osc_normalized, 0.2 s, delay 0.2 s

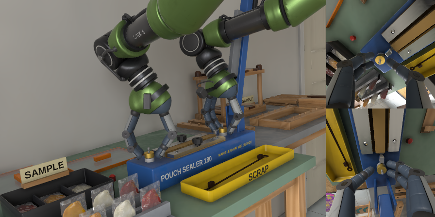R 460 -121 78, 10 -10 -99, 99 6 10, 27, tips 0 -23 145, 12 22 146, -12 21 146. L 458 134 78, 8 7 -99, -74 -67 -10, 27, tips 0 22 145, 12 -22 147, -12 -22 146. Base. Camera -113 570 292, 75 -64 -17, -66 -75 -9

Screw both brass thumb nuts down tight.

[0.000, 0.000, 0.000, 0.000, 0.000, 0.000, 0.55, 0.000, -0.028, 0.010, 0.000, 0.020, 0.011, 0.000, 0.024, 0.010, 0.000, 0.000, 0.000, 0.000, 0.000, 0.000, 0.55, 0.000, 0.000, 0.000, 0.000, -0.004, 0.001, 0.000, 0.000, 0.000, 0.000, 0.000, 0.000]
